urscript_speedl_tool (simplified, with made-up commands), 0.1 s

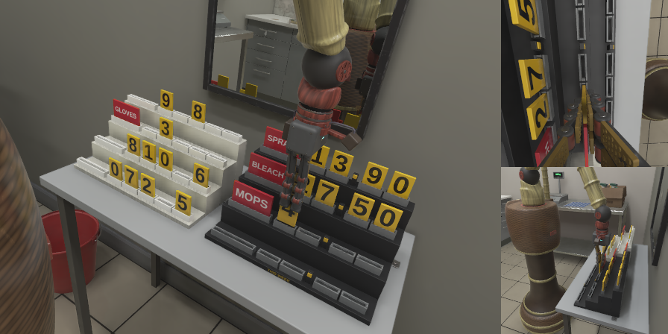R 142 391 586, -1 100 0, -51 -1 -86, 5. Base. Camera 1272, 7 49 87, 99 -13 0

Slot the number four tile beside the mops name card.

speedl(in_tool([-0.001, 0.002, 0.049, 0.00, 0.00, 0.00]), a=5)
rq_move(254)
set_base([0.000, 0.000, 0.00])
